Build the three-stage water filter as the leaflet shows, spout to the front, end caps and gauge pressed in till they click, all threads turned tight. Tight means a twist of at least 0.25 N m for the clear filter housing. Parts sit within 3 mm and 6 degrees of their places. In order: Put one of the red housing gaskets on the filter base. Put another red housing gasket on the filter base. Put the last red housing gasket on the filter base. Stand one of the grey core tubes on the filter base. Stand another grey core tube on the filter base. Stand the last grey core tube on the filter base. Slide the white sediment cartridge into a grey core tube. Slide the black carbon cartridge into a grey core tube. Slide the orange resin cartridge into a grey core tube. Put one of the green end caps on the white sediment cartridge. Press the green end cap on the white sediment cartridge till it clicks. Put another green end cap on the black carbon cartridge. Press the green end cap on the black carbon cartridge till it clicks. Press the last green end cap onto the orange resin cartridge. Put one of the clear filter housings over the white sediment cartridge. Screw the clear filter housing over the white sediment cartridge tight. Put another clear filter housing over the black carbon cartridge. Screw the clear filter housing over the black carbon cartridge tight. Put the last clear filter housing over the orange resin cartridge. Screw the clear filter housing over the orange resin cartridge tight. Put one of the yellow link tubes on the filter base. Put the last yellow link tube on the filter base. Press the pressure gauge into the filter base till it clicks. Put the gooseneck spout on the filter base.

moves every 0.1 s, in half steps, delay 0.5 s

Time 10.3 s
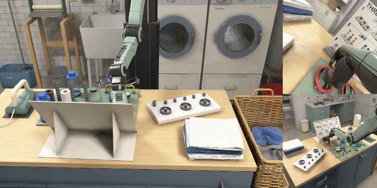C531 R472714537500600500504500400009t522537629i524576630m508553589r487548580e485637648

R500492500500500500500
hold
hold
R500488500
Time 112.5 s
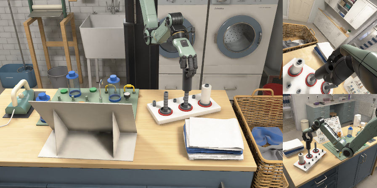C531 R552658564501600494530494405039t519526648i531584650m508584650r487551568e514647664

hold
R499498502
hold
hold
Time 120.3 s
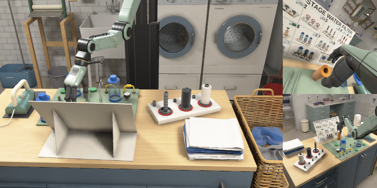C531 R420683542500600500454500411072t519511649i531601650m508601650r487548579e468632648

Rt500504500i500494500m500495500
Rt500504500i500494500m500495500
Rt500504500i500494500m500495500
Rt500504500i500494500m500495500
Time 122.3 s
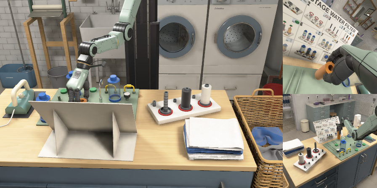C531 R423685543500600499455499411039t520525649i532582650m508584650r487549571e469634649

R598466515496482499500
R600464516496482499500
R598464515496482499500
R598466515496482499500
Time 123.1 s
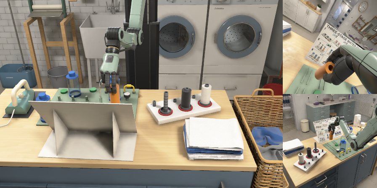C531 R464670549501600492479492402039t520525649i531582650m508583650r487551567e485646661

R598466515496482501500
R598466515496482501500
R598464517496482501500
R594466516496482501500
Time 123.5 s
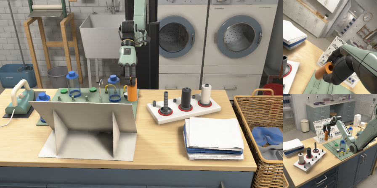C531 R486662553501599488492488401039t520525649i531582650m508583650r487551567e492649665

R583480512496484501500
R566498511496488501500
R538514507498492499500
R512522502
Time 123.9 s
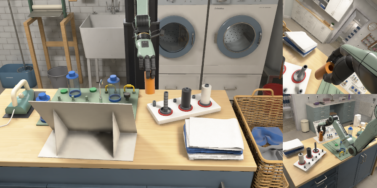C531 R508655556502599484506484401039t520525649i531582650m508583650r487551567e498650667

R501516498
hold
hold
hold
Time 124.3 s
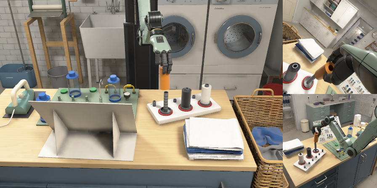C531 R524652559502598481516481403039t520525649i531582650m508583650r487551567e504650668

R499498502
hold
hold
hold
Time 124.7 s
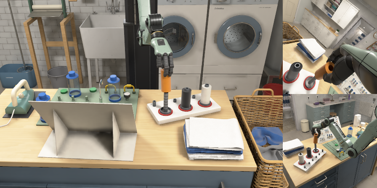C531 R525655558503598482517481403039t520525649i531582650m508583650r487551567e504651669

hold
R500504500
R500508500
R498508499
R498506499
R501504498
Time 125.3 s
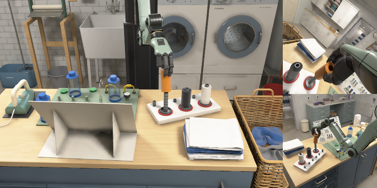C531 R525655558503598482517481403039t520525649i531582650m508583650r487551567e504651669

R501502496
R502502494502500501500
R501502490508500503500
R502502482518500504500
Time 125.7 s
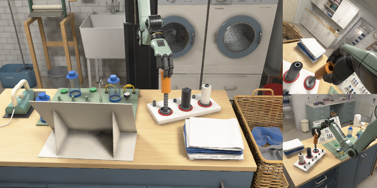C531 R525656558503598482517481403039t520525649i531582650m508583650r487551567e504651670

R504502476524500504500
R503500484516500503500
R502498494
R499498502500500500500
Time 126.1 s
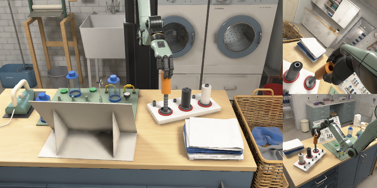C531 R525658557503599483517483403039t520525649i531582650m508583650r487551567e504651669

R499496504
hold
hold
hold
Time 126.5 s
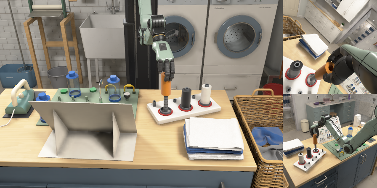C531 R525658554500600496517496402039t520525649i531582650m508583650r487551567e505646659

hold
hold
hold
hold
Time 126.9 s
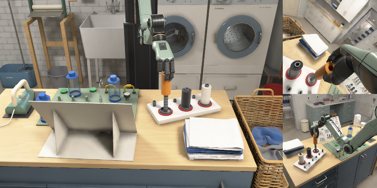C531 R525658554500600496517496402039t520525649i531582650m508583650r487551567e506646659

hold
R499498502
R499498502
Rt502519496
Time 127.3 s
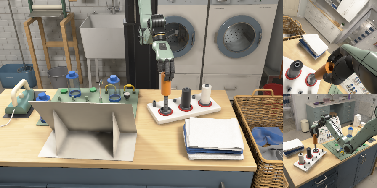C531 R525658554500600496517496402039t520525649i531582650m508583650r487551567e505646659

hold
R501504498502500501500
R502512494506500500500
R501522492508500501500
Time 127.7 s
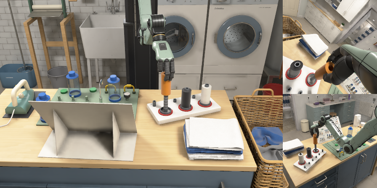C531 R525658554500600496517496402039t520525649i531582650m508583650r487551567e505646659

R500534494
R501548498502500501500
R499556502
R499560502
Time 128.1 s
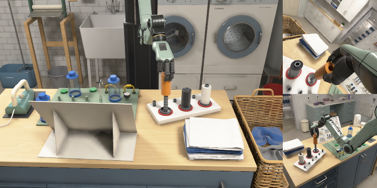C531 R525659554500600497517497402039t521525649i531582650m508583650r487551567e506645659

R500562500
R500560500
R500550500
R499538502
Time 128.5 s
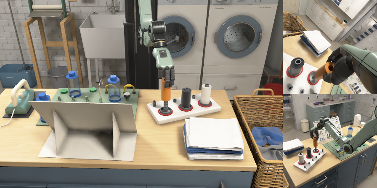C531 R525668553499600501517501402039t521525649i531582650m508583650r487551567e506645659

R499528502
R500516500
hold
hold
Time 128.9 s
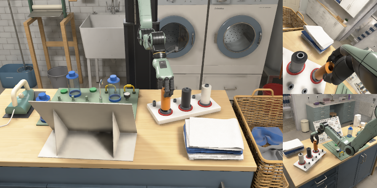C531 R525681553499600501517501402039t521525649i531582650m508583650r487551567e505648663

hold
R500500500500502500500t500510498i499495499m500495498
R500498500500504500500t500501500i500500501m500499500
Rt500499500i500501500m500501500
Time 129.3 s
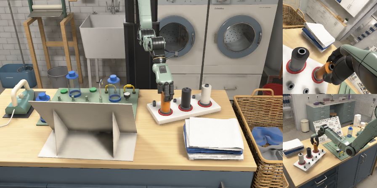C531 R525686553500600500517500402039t521525649i531582650m508583650r487551567e505649665

R500500500500502500500
R499500502500504500500t500499500i500501500m500501500
R499500502500504500500i500501500m500501500
Rt500496500i500505500m500505500r500500501
Rt499493500i499511499m500511500r500498506
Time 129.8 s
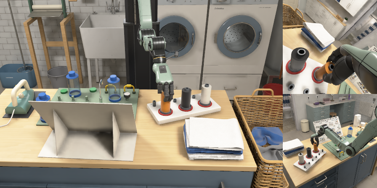C531 R525686553500600500516500401041t521524649i531583651m508584650r487551567e505649665

Rt499492500i499512500m500511500r500499506
Rt499496500i500507500m500506500r500499507
Ri500502500r500499506
R500492500r500499505
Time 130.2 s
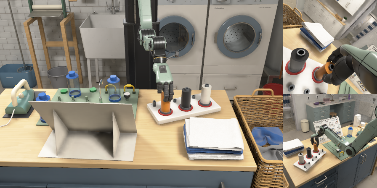C531 R525686553500600500513500401044t521522649i532585650m508586650r487551567e505649665

R500474500r500499503
R497458501
R487450506500502500500
R471452515500506500500
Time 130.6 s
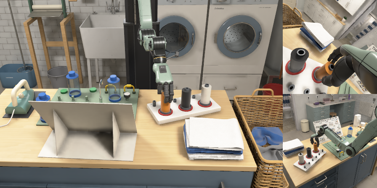C531 R525686553500600500513501401063t520515649i531597650m508597650r487550575e505649665

R445460529500510500500
R423470543500514500500
R413476550498514499500
R410480551500514500500
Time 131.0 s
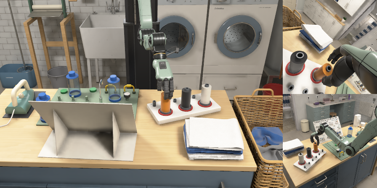C531 R525680554500600500513500401063t520515649i531597650m508597650r487548579e505648664

R411484554500516500500
R412486556499516502500
R414488557501516503500
R414490559502516501500
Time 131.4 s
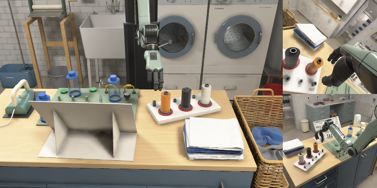C531 R512671561500600499505499400063t520515649i531597650m508597650r487548579e502650668

R414494559502514501500
R414498559502514501500
R412502558501516503500
R412508558501516503500
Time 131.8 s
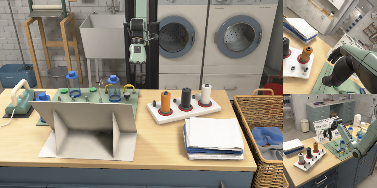C531 R492667573500600497493497400063t520515649i531597650m508597650r487548579e497654678

R414512559500514500500
R416516557502514501500
R416522557502514501500
R417528556501514503500
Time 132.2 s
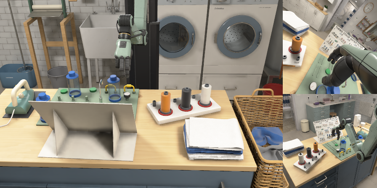C531 R474666586500600497482497402063t520515649i531597650m508597650r487548579e493656686

R419538554501514503500
R423544551502514501500
R428552549502512501500
R432560548502512501500
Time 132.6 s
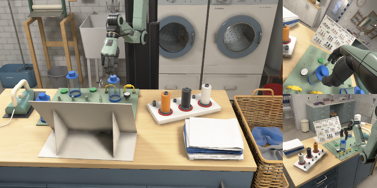C531 R455669599500600497472497404063t520515649i531597650m508597650r487548579e492658695

R438570544502510501500
R444578538504510501500
R458582530502508501500
R471580522502506501500
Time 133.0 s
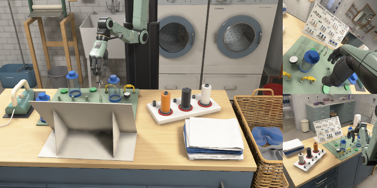C531 R437677610500600498462498407063t520515649i531597650m508597650r487548579e492659701

R485566512
R494544504
R500520500
hold
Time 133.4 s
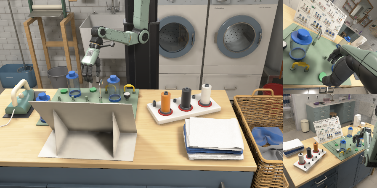C531 R424693620501600500455500411063t520515649i531597650m508597650r487548579e494659705

R500500500
R500500500
hold
hold
